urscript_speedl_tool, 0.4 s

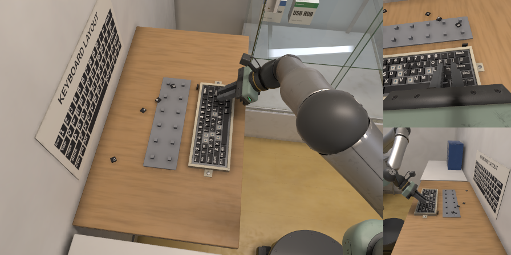R 91 745 544, -73 67 12, 16 0 99, 15. Base. Camera 1652, -1 87 49, 100 1 0

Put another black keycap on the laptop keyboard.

speedl(in_tool([0.002, -0.055, 0.005, 0.55, 0.01, -0.48]), a=5)
rq_move(255)
set_base([0.000, 0.000, 0.000])
